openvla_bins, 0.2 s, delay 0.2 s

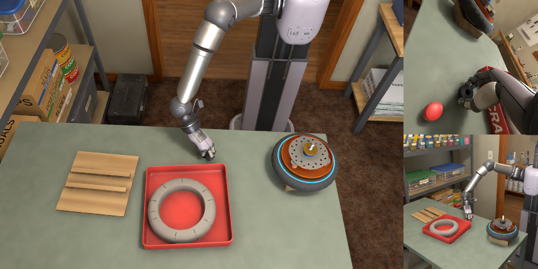R 12 63 1146, 0 58 82, 71 58 -41, 27, tips 12 19 104, 20 58 105, 5 59 105, -8 36 47. Base. Camera 984, 0 -58 -81

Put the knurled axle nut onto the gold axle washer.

149 118 108 128 154 164 39 128 129 127 128 128 128 128 128 128 128 128 128 128 128 128
